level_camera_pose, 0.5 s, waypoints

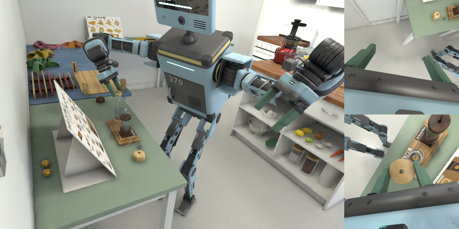R -232 502 1077, 48 87 -12, -28 2 -96, 52. L 302 289 561, -51 86 -3, -6 0 100, 110. Base. Camera 678, 5 49 87, 99 -11 0
R442625519548587488472502404052 L575572390449586497494500600110 B500500500

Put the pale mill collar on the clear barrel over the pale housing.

R443622516548587487472501404042
